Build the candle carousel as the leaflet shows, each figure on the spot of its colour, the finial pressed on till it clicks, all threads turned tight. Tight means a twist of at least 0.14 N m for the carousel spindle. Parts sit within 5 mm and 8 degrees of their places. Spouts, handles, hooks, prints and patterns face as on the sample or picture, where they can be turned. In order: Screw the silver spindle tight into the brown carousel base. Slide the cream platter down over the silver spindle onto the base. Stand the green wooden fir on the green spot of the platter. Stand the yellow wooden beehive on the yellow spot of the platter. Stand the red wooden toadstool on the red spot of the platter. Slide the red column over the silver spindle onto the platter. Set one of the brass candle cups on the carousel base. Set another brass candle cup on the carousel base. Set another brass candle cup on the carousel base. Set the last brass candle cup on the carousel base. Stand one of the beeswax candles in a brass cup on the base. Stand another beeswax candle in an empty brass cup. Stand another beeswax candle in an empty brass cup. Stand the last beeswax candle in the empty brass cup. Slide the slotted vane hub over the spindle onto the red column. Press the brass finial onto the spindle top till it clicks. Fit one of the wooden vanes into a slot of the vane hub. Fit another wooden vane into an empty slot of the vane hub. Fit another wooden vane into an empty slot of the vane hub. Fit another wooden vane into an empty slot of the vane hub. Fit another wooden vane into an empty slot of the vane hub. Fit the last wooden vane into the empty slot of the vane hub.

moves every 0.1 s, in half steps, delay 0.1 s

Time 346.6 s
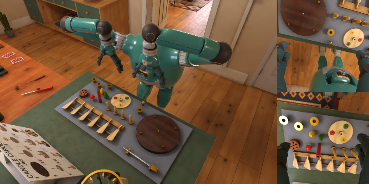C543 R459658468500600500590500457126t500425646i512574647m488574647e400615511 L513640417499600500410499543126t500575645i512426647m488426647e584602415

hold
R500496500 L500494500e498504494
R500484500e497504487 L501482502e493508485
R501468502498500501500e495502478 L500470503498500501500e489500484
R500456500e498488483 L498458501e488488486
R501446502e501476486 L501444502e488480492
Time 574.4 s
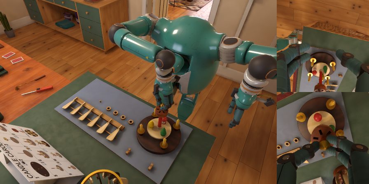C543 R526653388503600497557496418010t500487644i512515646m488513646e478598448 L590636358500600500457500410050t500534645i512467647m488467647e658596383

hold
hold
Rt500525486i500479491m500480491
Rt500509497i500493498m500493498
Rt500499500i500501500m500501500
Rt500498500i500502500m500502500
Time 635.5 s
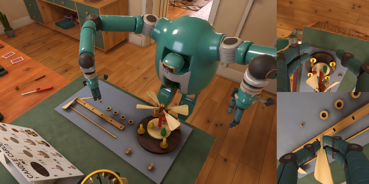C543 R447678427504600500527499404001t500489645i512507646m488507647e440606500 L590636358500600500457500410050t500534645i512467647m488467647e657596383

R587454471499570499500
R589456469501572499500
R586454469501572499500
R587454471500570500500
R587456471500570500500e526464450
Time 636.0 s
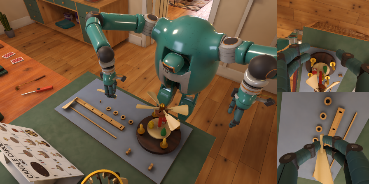C543 R469666419503600497468498405001t500489645i512507646m488507647e443601492 L590636358500600500457500410050t500534645i512467647m488467647e657596383

R589454469500570500500e533458446
R587454471500570500500
R589452469500570500500
R587456471500570500500
R586456469500570500500
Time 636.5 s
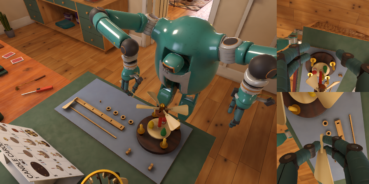C543 R496652409499600496413497450001t500489645i512507646m488507647e455588474 L590636358500600500457500410050t500534645i512467647m488467647e657596383

R590458468500572500500
R592466466500574500500e574458444
R594474466500576500500
R594482466500576500500
R587498468501570501500
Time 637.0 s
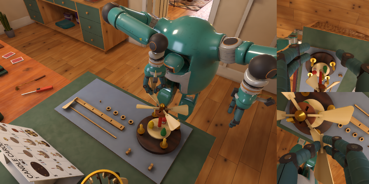C543 R519643401496600497401497511001t500489645i512507646m488507647e471580461 L590636358500600500457500410050t500534645i512467647m488467647e657596383

R575512472501560501500
R544526484500536500500t500507497i500495498m500493497
R517534494499514499500t500505498i500496498m500494498
R500524500499504499500
R499508501
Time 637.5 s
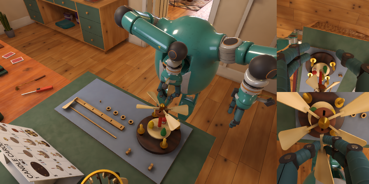C543 R532649396495600499411496546001t500489645i512507646m488507647e486580452 L590636358500600500457500410050t500534645i512467647m488467647e657596383

Rt500506498
hold
R500496500
R499484501492504500500
R499472501484508502500e495468523
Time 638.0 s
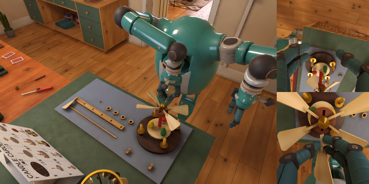C543 R532648396495600498411496546001t500488645i512507646m488507647e485580451 L590636358500600500457500410050t500534645i512467647m488467647e658596383

R501480501480510500500e497458528
R507496504477510500500e524424541
R503508506477512500500e566392553 Le500502497
R499506501479512499500t500507497i500495498m500494497e585394556 Le501500499
R497520500487508499500t500508497i500494498m500493497e567440532
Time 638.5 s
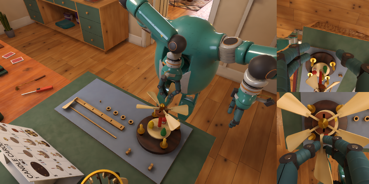C543 R533645396493597477417507555001t500488645i512507646m488507647e496557464 L590636358499600500457499410050t500534645i512467647m488467647e658596383

R497534500496504499500t500507497i500495498m500494497e538484504
R497520497t500506498
Ri500496498
hold
hold
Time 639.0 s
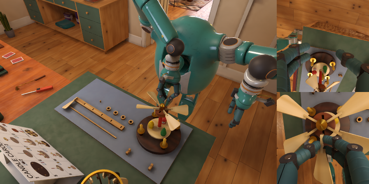C543 R532650396493597475418509556001t500489645i512507646m488506647e501555465 L590636358500600500457500410050t500534645i512467647m488467647e657597383

R497510494500498503500
R493518490499498504500
R496520493
R499516499501500501500
R500512500504500499500e501506493
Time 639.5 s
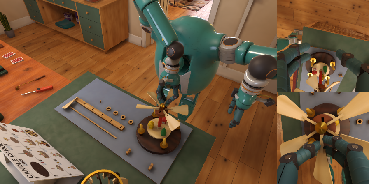C543 R532653395492596475417507555001t500489645i512507646m488507647e502556463 L590636358500600500457500410050t500534645i512467647m488467647e657597383

R499508499504500496500e496508493
R500508500506500494500
R500510500507500496500
R499506499t500508496i500495498m500493497
Rt500509496i500494498
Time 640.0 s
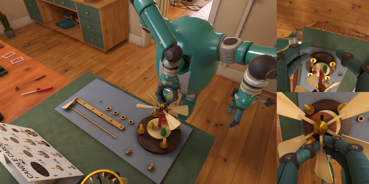C543 R532655395495598479417507556001t500488645i512507645m488507647e501559461 L590636358500600500457500410050t500534645i512467647m488467647e657597383

Rm500492497
Rt500509496
Rt500507497i500496499m500494498
R500500500t500502499i500499499m500498499
Rt500499500i500501500m500501500
R501498499t500498500i500502500m500502500
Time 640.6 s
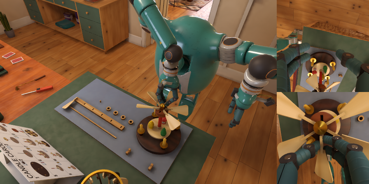C543 R531656395495598480417507556001t500488645i512507646m488507647e500559461 L590636358500600500457500410050t500534645i512467647m488467647e657597383

R501494499t500497500i500503500m500503500
R501484499t500496500i500504500m500504500
R500474500t500496500i500506500m500507499
R499472501501500501500t500498501i500506501
R497474500504500501500m500504500
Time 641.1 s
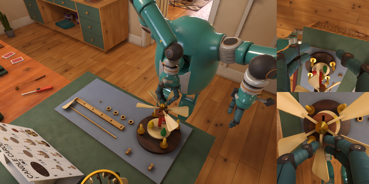C543 R532652395495598480417507556011t500484645i512511646m488512647e500558462 L590636358500600500457500410050t500534645i512467647m488467647e657597383

R494484497509500503500
R493494496513502504500
R493500496514502503500
R494500497514502503500
R493500496516502504500
